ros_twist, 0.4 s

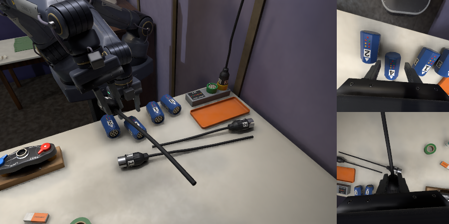R 605 -193 260, 31 12 -94, 2 -99 -12, 23. L 456 -88 79, 11 0 -99, 0 100 0, 62. Camera 1047 -342 646, -60 44 -67, 59 81 1

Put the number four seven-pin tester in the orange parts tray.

right_twist: {linear: {x: 0.000, y: 0.000, z: 0.000}, angular: {x: 0.00, y: 0.00, z: 0.00}}
right_gripper: {position: 0.000}
left_twist: {linear: {x: 0.018, y: -0.001, z: -0.080}, angular: {x: 0.00, y: -0.01, z: 0.00}}
left_gripper: {position: 0.062}
